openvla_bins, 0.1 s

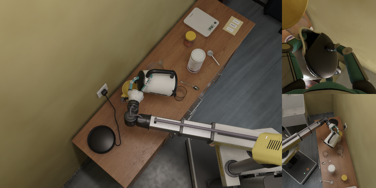R -12 -82 1524, 17 -86 49, -8 -51 -86, 92, tips 0 -71 145, 6 6 146, -71 43 146. Camera 1721, -2 -34 -94

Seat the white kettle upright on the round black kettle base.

127 128 127 128 132 128 139 128 127 128 128 128 128 128 128 128
